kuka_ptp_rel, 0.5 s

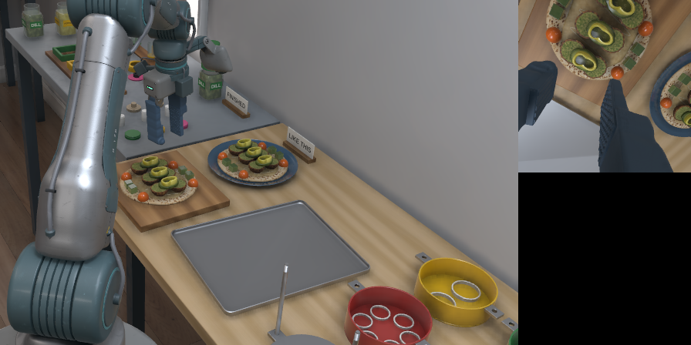R joints -32 28 91 -4 56 125, 545 304 176, 10 0 -99, 99 -2 10, 43. Torso joints 167. Base. Camera -392 -594 868, 70 50 -52, 62 -78 9

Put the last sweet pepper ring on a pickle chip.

END
